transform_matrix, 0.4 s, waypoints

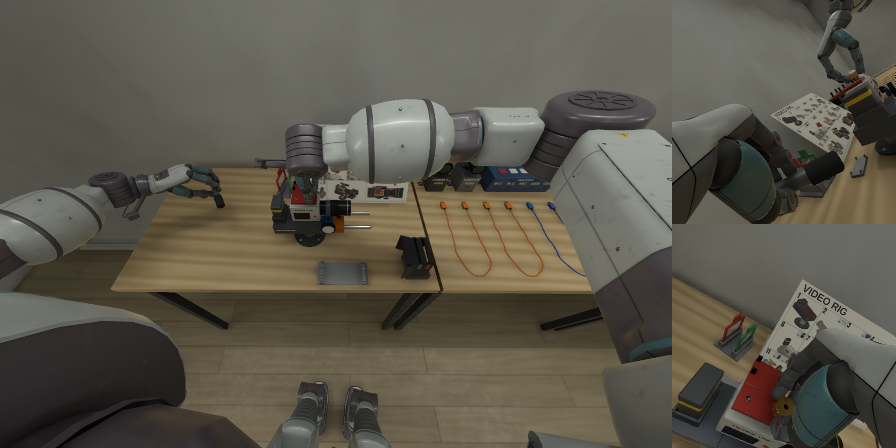R 558 156 223, -5 5 -100, 100 6 -4, 18, tips 20 37 153, 34 75 155, 9 77 154. L 590 515 156, 40 -49 -77, -47 61 -64, 14, tips 22 -39 153, 34 -73 155, 9 -74 154. Base. Head 8 54. Camera 100 10 718, 58 8 -81, 14 -99 0
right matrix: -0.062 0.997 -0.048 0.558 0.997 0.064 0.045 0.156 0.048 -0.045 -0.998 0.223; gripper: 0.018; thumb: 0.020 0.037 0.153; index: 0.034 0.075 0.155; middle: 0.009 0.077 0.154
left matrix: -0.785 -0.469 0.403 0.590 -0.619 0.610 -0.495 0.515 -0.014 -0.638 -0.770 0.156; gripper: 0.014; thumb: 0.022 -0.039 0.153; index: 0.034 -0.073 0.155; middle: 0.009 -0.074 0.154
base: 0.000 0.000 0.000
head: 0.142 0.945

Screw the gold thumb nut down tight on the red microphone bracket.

right matrix: 0.742 0.670 0.003 0.557 0.669 -0.741 0.059 0.157 0.042 -0.042 -0.998 0.222; gripper: 0.003; thumb: 0.023 0.049 0.150; index: 0.033 0.068 0.152; middle: 0.009 0.071 0.153
left matrix: -0.788 -0.468 0.399 0.590 -0.616 0.612 -0.496 0.515 -0.012 -0.637 -0.771 0.156; gripper: 0.001; thumb: 0.022 -0.058 0.147; index: 0.033 -0.065 0.152; middle: 0.008 -0.066 0.151
